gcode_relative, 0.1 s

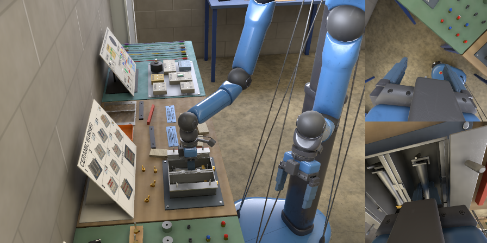R 485 -20 848, -2 8 -100, -32 -94 -7, 18. L 349 416 1050, 23 18 -96, 18 -97 -14, 94. Base. Camera 932 1017 1841, -31 -77 -56, -92 38 -2

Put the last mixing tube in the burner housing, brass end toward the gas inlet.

T1 G91 G1 X0.0 Y0.0 Z0.0 A0.0 B0.0 C0.0 S31.8
